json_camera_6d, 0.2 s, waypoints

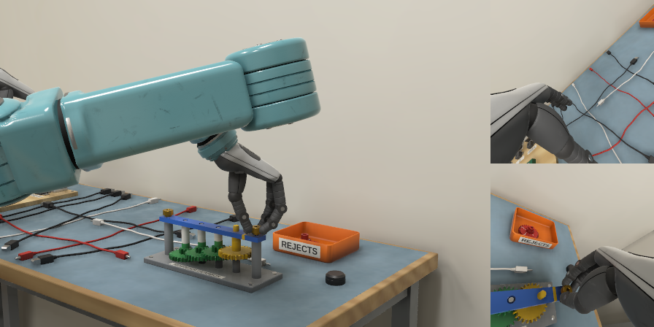R 16 98 1045, 0 98 18, 99 -3 16, 8, tips 15 35 124, 24 58 125, 7 58 125. L -448 -55 1298, 1 98 17, -62 14 -77, 96, tips 15 12 123, 21 -106 124, 4 -106 125. Base. Camera 375, -1 -98 -17
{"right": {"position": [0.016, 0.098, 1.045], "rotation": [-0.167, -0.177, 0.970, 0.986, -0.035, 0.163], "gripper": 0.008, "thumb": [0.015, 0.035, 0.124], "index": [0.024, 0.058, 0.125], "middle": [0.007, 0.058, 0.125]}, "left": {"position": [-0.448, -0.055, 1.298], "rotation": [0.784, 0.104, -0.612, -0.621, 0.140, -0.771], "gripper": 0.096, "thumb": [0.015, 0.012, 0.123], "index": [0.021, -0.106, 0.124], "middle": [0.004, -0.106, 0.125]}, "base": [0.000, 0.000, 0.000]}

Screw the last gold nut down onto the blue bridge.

{"right": {"position": [0.017, 0.097, 1.046], "rotation": [0.332, -0.168, 0.928, 0.943, 0.052, -0.328], "gripper": 0.000, "thumb": [0.017, 0.054, 0.118], "index": [0.022, 0.049, 0.121], "middle": [0.006, 0.050, 0.121]}, "left": {"position": [-0.448, -0.055, 1.298], "rotation": [0.784, 0.103, -0.613, -0.621, 0.139, -0.771], "gripper": 0.096, "thumb": [0.015, 0.012, 0.123], "index": [0.021, -0.106, 0.124], "middle": [0.004, -0.106, 0.125]}, "base": [0.000, 0.000, 0.000]}
